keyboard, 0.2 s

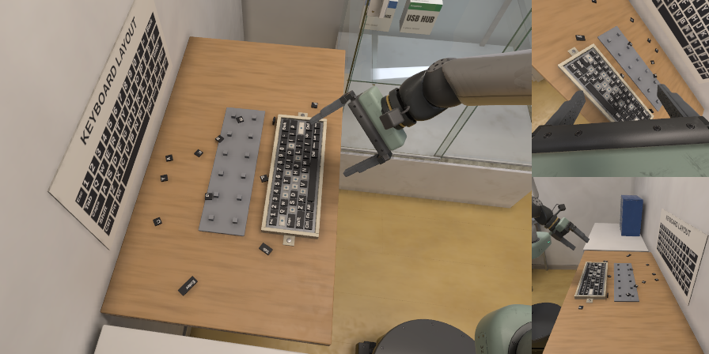R 125 634 430, -72 69 -6, -55 -52 65, 110. Base. Camera 1652, -1 87 49, 100 1 0

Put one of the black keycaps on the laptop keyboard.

> a4 w10 k12 e14 j3
